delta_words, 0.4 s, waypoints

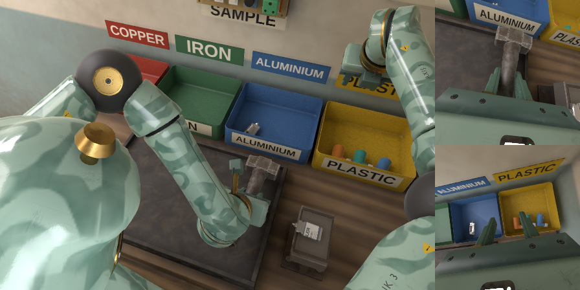R 317 456 568, 16 86 49, 95 -1 -31, 49. L 80 649 395, 33 68 65, 92 -6 -40, 30. Base. Camera 711, 0 76 65, 100 0 0

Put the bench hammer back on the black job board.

R right 0 L left 4 down 27 away 3 tipaway 4 ccw 3 tipleft 2 close 30 B500500500
